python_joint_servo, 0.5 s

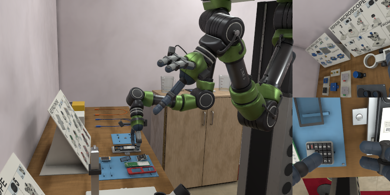R joints 12 1 99 43 -93 99, 489 -228 42, 2 5 -100, -28 -96 -5, 47, tips 0 -33 130, 12 31 131, -12 31 131. L joints 16 29 116 20 -112 30, 703 348 432, 90 24 -37, -19 -55 -81, 126, tips 0 75 145, 12 -74 147, -12 -74 147. Torso joints 720. Base. Camera 1049 942 557, -45 -87 -21, -89 45 3
right.servo_j([0.210, 0.011, 1.721, 0.747, -1.632, 1.728])
right.gripper.move(0.047)
right.move_thumb(0.000, -0.033, 0.130)
right.move_index(0.012, 0.031, 0.131)
right.move_middle(-0.012, 0.031, 0.131)
left.servo_j([0.273, 0.512, 2.026, 0.352, -1.958, 0.528])
left.gripper.move(0.126)
left.move_thumb(0.000, 0.075, 0.145)
left.move_index(0.012, -0.074, 0.147)
left.move_middle(-0.012, -0.074, 0.147)
torso.move(0.720)
base.move(0.000, 0.000, 0.000)

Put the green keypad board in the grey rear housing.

right.servo_j([-0.032, 0.107, 1.604, 0.683, -1.469, 1.900])
right.move_thumb(0.000, -0.033, 0.129)
right.move_middle(-0.012, 0.030, 0.131)
left.servo_j([0.273, 0.512, 2.029, 0.352, -1.959, 0.528])
